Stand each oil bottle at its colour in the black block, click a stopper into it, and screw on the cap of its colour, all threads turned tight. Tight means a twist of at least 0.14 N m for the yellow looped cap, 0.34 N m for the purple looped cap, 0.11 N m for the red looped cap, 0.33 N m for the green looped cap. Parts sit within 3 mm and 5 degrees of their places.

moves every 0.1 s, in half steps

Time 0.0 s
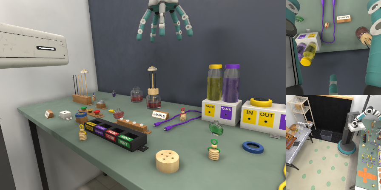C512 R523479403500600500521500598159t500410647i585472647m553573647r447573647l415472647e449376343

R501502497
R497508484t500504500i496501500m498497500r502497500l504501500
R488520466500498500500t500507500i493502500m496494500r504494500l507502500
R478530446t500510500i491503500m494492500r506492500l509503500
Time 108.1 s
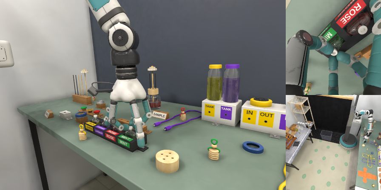C512 R491548363500600500578500562013t500486632i589471645m509512632r492512632l411471645e436402367

Ri516495491m502503500l484495491
Ri514496492l486496492
Ri512496491l489496492
Ri509497493l491497493
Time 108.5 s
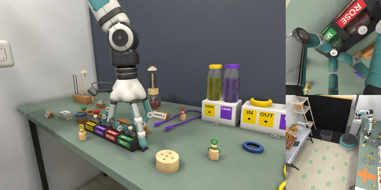C512 R491548363500600500578500562020t500482633i606466635m511515632r490514633l395466636e436402367

Rl493498494
Ri504499496
hold
Rl497499497
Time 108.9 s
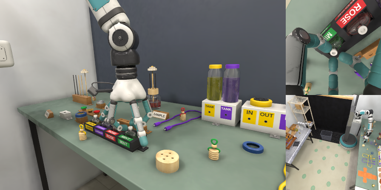C512 R491548363500600500578500562020t500482632i612464630m511515632r490514633l390465632e436402367

hold
R499496498500498500500t500497500m502502500r498503500
R495478498500494500500t500495500m503504500r497504500
R481462503500482500500
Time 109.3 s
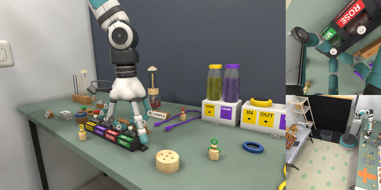C512 R490546363500600500577500564025t500480632i612464629m512516632r488516632l389464631e435400367

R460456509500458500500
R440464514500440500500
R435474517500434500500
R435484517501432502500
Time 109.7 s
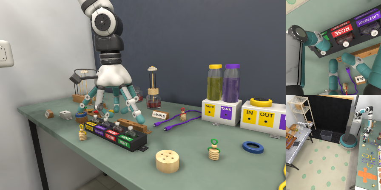C512 R479538366500600499547500588030t500477632i612464629m514518632r487518633l388464630e426390370

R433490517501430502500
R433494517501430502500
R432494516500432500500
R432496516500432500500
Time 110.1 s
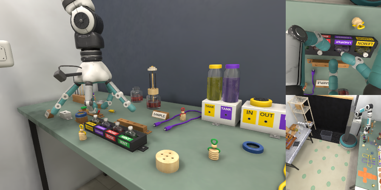C512 R464536371500600499497501600030t500477632i612464629m514518632r487518633l388464630e419383372

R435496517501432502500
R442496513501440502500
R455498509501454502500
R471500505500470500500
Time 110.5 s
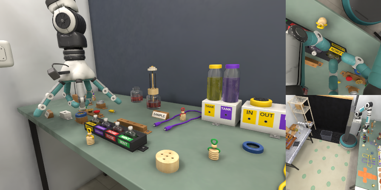C512 R451534374500600499454501589030t500477632i612464629m514518632r487518633l388464630e413379374

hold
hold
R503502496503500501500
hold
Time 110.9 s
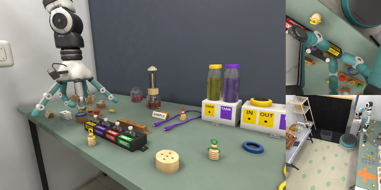C512 R450534375500600500449500586030t500477632i612464629m514518632r487518633l388464630e412378374

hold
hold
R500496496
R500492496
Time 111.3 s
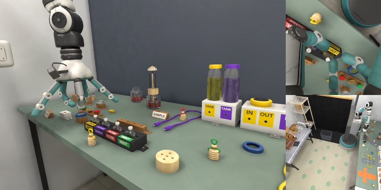C512 R450533375500600500449500586030t500477632i612464629m514518632r487518633l388464630e411378374

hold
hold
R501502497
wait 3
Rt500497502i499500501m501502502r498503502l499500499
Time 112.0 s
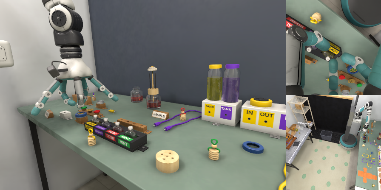C512 R450533375500600500449500586030t500477632i612464629m514519632r487518633l388464630e410378374

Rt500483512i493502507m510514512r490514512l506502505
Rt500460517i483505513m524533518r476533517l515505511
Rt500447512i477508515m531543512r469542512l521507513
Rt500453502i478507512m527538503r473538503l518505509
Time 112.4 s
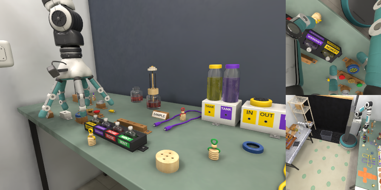C512 R450533375500600500449500586120t500430650i594470644m540554650r461554650l407470644e411378374

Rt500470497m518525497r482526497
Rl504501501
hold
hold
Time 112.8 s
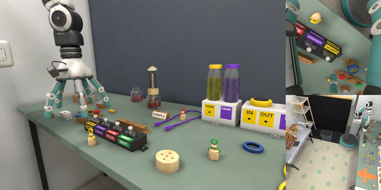C512 R450533375500600500449500586159t500410647i585472646m552572647r448573647l414472647e411378374

R504504494t500507499i496501500m499498499r501498499l503501500
R506504490t500510500i493502500m497495499r504494500l507502500
R508504489t500512500i491503500m495493500r505492500l509503500
R510504488t500510500i490503500m494492500r506492500l510503500
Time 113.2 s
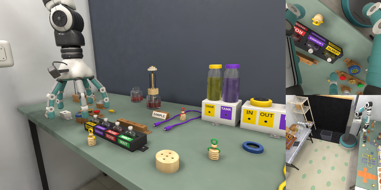C512 R451533374500600500449500586145t500421647i577475647m548566647r453565647l423475647e411378373

R512504488i490503500m494492500r506492500l510503500
R512504488t500505500i490504500m493491500r506492500l510503500
R512506488t500504500i490504500m493491500r506491500l510504500
R511506486t500505500i489504500m493491500r506491500l510504500
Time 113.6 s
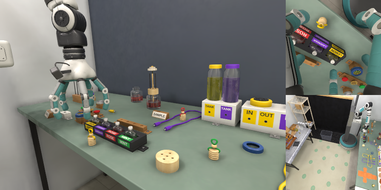C512 R453534372500600500449500586123t500429647i564479647m540555647r460555647l435479647e413379372

R509504487t500506500i489503500m494491500r506491500l511504500
R510504488t500507500i489503500m494491500r506491500l511503500
R512504488t500508500i489503500m493491500r507491500l511503500
R512504488t500508500i489504500m493491500r507491500l511503500
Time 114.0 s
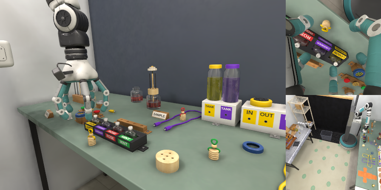C512 R456534369500600500449500586099t500438647i551483647m532544647r467545647l448483647e414380371

R511506486t500509500i489504500m493491500r507491500l511504500
R511506486t500509500i489504500m493490500r507491500l511504500
R512504488t500509500i489504500m493490500r507490500l511504500
R510504488t500510500i488504500m493490500r507490500l511504500
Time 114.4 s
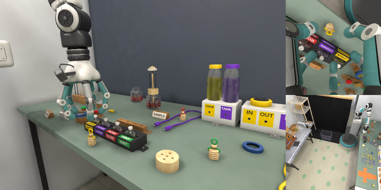C512 R458535367500600500449500586074t500449647i538488647m524533647r476534647l461487647e416381370

R510504488t500510500i488504500m493490500r507490500l511504500
R510504488500502500500t500511500i488504500m493490500r507490500l511504500
R508504489t500511500i489503500m493490500r507490500l512503500
R506504490t500511499i494502499m496495499r504495499l506502499
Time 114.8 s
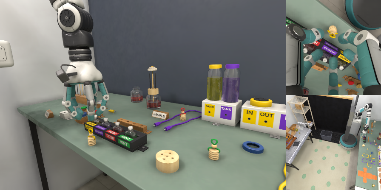C512 R460535366500600500450500587046t500462647i525492647m516522647r484522647l474491647e417382369

R504504494t500511499i496501499m497495499r504495499l506502499
Rt500511500i498501500
Rt500501500i498501499
Rt500503498i492502497m495494497r505493497l508502497
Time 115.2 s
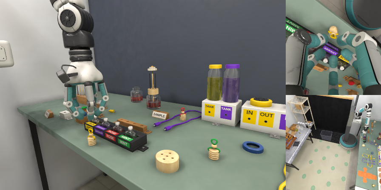C512 R460535365500600500450500587034t500471646i522493646m514518646r487519646l478493646e417382369

R501506497t500502500i499500500m499500500r500499500l501500500
R498526496500498500500t500504501r499501501
R498548496
R500562496t500501500i499500500m500499500r501499500l501500500
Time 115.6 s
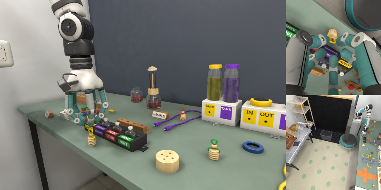C512 R460542365500600500449500586031t500475647i521493646m513518646r487518647l479493646e421385368

R501566497t500502500i501500501m501501501r500501500l499500501
R501558497
R500544496r499501500
R500534496i501500500l499500500
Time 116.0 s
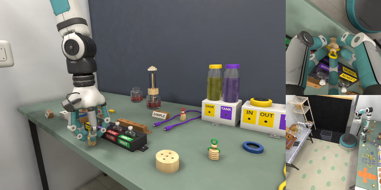C512 R460553365500600500449500586030t500477647i521493647m513519647r487518647l479493647e430394367

R498528496
R499516498
R501506497
hold
hold
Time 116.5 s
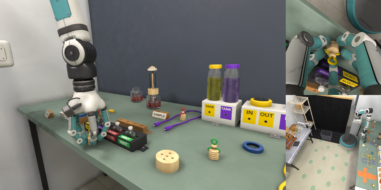C512 R460556365500600500449500586030t500477647i522493647m514519647r487518646l478493647e432397367

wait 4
R503502496t500504500i496501500m498497500r502497500l504501500
Rt500506500i495502500m497495500r503496500l505501500
R503504496i495502500m497495500l505501500
Rt500501499i498500499m499498499r501499499l502500499
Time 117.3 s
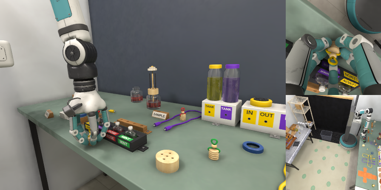C512 R460556365500600500449500586022t500482647i518495647m511515647r489516647l482494647e432397367

Rt500504497i493502496m496494496r504495497l506502496
R501502497t500508495i488504493m492490492r507490493l511504493
Rt500511495i486505492m491488492r509488492l514505492
Rm491490493r508489493
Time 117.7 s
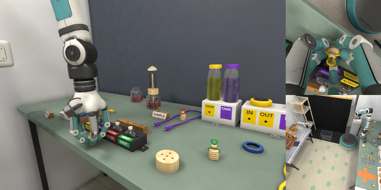C512 R460556365500600500449500586018t500483646i516495645m510513645r490514645l483495645e432397367

R501498497
R501480497t500509495i488503493
R499460498
R498438510500496500500
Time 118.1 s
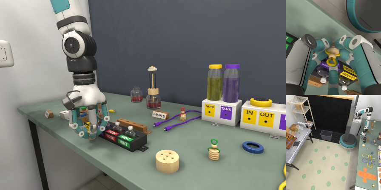C512 R460549366500600500449500586018t500483646i516496645m510514646r490514645l484495645e429393367

R495428527500492500500
R492434553500486500500
R489448572501478502500
R487464587501474502500
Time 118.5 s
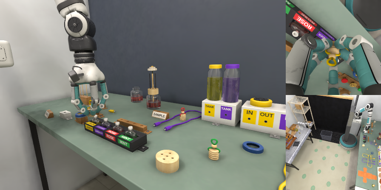C512 R458536379500600499438501579018t500483646i516496645m510514646r490514645l484495645e418382375

R488476588501474502500
R489488572503480501500
R494494547503486501500
R499498521
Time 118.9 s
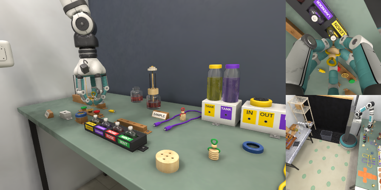C512 R456533393500600499428500569018t500483646i516496645m510514646r490514645l484495645e413380383

R500500504502498499500
R501502497
Ri488503494r507489493l513503493
R500506496
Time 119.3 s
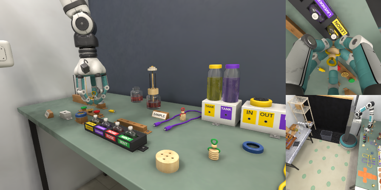C512 R456533394500600500428500569018t500483646i516496645m510514646r490514645l484495645e413379384

R501516497
R499526498
R501534497
R501536497
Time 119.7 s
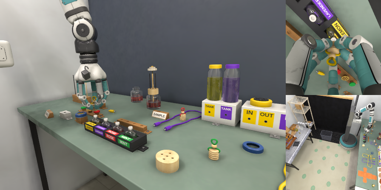C512 R456538394500600500428500569018t500483646i516496646m510514646r489514645l484495645e417382384

R501532497
R498526496500498500500
R498518496500486500500
R501512497500470500500
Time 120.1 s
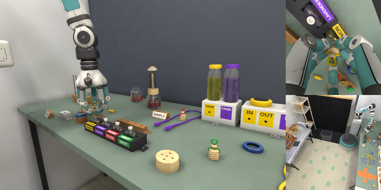C512 R456543394500600500423500564018t500483646i516496646m510514645r489514645l484494645e421386385

R501510497500464500500
R500510496500462500500
R500512496501462502500i487501493r508490493
R500512496501462502500
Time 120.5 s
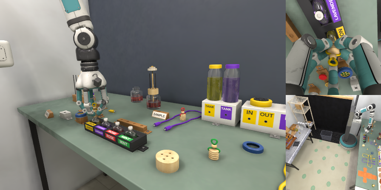C512 R456544394500600500408500540018t500483645i516495646m510514646r490514645l484494645e422386385

R501512497500464500500
R501506497500464500500
R500506496500468500500
R500506496500474500500i487502493m493490494l512505494
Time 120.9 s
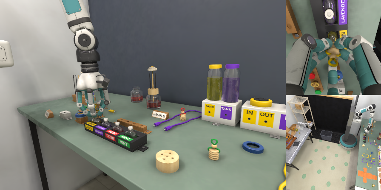C512 R456545394500600499401500516018t500483645i516495645m509514646r488513645l484493645e423387386

R501508497502480499500
R501508497501484502500m494489493r511492493l511507494
R498508496501492502500
Ri487501493m494488493l510509494
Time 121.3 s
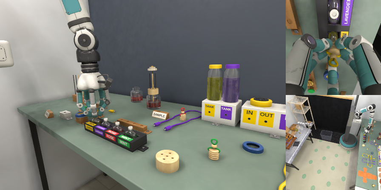C512 R456545394500600500400500507019t500484645i516496646m509515645r488513645l485493645e423387386

hold
hold
R498508496500524500500i486500493r512493494l510509494
R498508496500552500500
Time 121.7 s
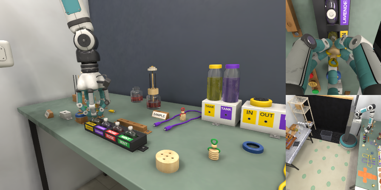C512 R456545394501600500402501519019t500484645i516495646m510514646r489514645l484494645e423387385

R498508496500578500500
R500508496501596502500
R500508496501602502500i487504493r507489493l511503494
R498506496500604500500i488507493m489492494r504488494l511500495
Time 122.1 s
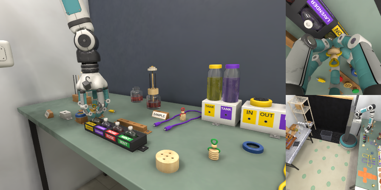C512 R456545394500600500437500577018t500484645i515492645m514511645r494516645l484499645e423387385

R498506496500606500500i489508493m488492494r503487494l511498495
R498506496500606500500
R500506496500604500500i489509493m488492493r503487494l512499494
R501506497500604500500
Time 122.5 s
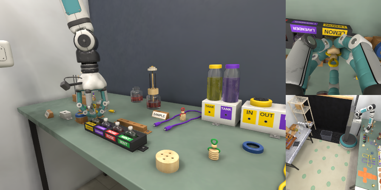C512 R456545394500600499508501600018t500484645i515494645m511513646r491514645l484496645e423387386

R501506497501606502500
R500506496501606502500
R500506496500606500500
R500506496500604500500
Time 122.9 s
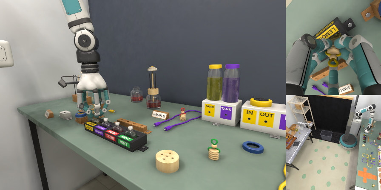C512 R456545394500600500576500565018t500484645i515494645m510513646r490514645l484495645e423388386

R500506496500604500500
R500506496500606500500
R501506497500606500500
R500506496500606500500
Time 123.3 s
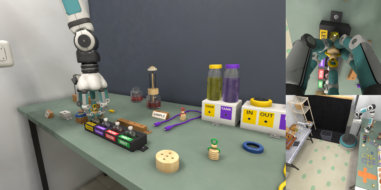C512 R456545394500600500600500494018t500483645i515495645m510513646r490514645l484494645e423388386

R500506496500604500500
R500506496500604500500
R500506496500606500500
R500506496502606499500
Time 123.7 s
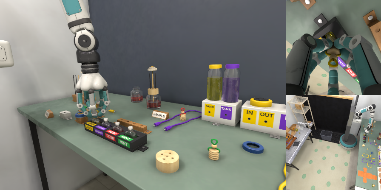C512 R456545394500600500568500426018t500483645i515495645m510513646r490514645l484494645e423388386

R500506496502606499500
R500506496500604500500
R500506496501604502500
R500506496501606502500
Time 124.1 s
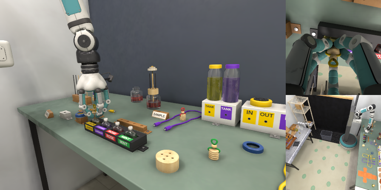C512 R456545394500600500497500400018t500483645i515495645m510513645r490514645l484494645e424388385

R500506496500606500500
R498506496500604500500i489508493m491492494l512503494
R498506496500604500500
R500506496500602500500
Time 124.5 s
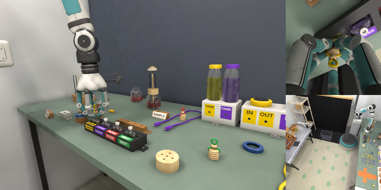C512 R456545394500600500429500430018t500484645i515495645m510514646r490514645l484494645e424388385

R501506497500588500500
R499506498500568500500
R498506496500540500500
hold
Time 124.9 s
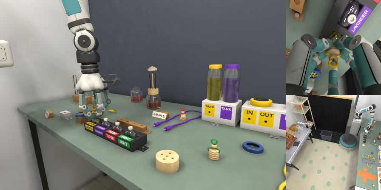C512 R456546394500600500407500464018t500484645i515495645m510514646r489514645l484494645e424388386

hold
Ri489506494m492490494r507489493
Rt500507496i492505495m494493495r505491494l509503495
Rt500502499i497502499m498497499r502497499l503501499
Rt500499500i501500500m500501500r500500501l499500500
Rr500501500
R501506497t500499500m500501500r499500500
Ri501500500m500501500r499501500l499500500
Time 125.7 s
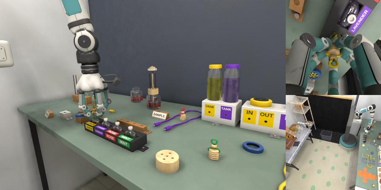C512 R456546394500600500407500464022t500482646i517495646m511515646r488515646l482494646e424388386

Rt500497500i503499500m502502500r498502500l497499500
Rt500497500i504499500m502503500r498503500l496498500
Ri503499500l497499500
Rt500498500i502499500m502502500
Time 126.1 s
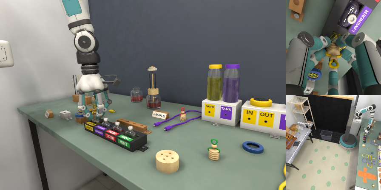C512 R456546394500600500407500464028t500479646i521494646m513518646r486518646l479493646e424388386

Rt500498501i502499501l499500501
R500498496t500498501r500501501l499500501
R500496496500498500500l499500501
R500490496500480500500t500499500l499500500
R501486497501458502500m501501501
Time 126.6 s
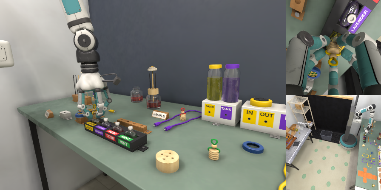C512 R456545394500600499409500459031t500477647i522493646m513519646r486519647l478493647e423387385

R501486497501432502500
R501490497502408499500
R498496496502398499500
R500500496500396500500
